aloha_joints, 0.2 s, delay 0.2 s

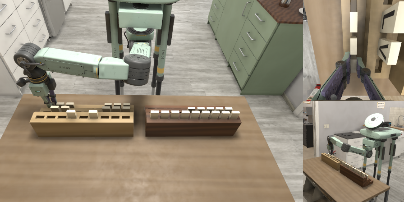R joints -3 110 83 100 69 93 -9, 546 -375 59, 0 0 -100, 100 0 0, 11. Torso joints 571. Base. Camera 1135 -19 742, -67 8 -74, 4 100 7
[-0.056, 1.916, 1.457, 1.744, 1.211, 1.622, -0.149, 0.09, 0.571, 0.000, 0.000, 0.000]

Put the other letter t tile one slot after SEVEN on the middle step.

[-0.053, 1.968, 1.401, 1.688, 1.155, 1.685, -0.124, 0.00, 0.571, 0.000, 0.000, 0.000]
